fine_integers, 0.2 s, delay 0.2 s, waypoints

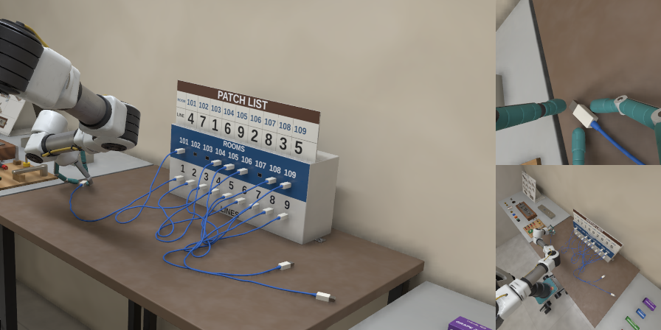R 561 376 25, 60 37 -71, -60 -37 -71, 31, tips 0 -22 199, 19 11 200, -19 11 200. Base. Camera -512 -1253 646, 72 64 -28, 68 -73 7
56093,37606,2480,-21053,11759,-4858,3148,0,-2239,19944,1867,1130,19990,-1911,1132,20008,0,0,0

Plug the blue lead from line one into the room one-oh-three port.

56183,37708,1782,-21143,11557,-4770,3162,0,-2223,19941,1852,1109,19987,-1882,1187,20003,-9,5,0
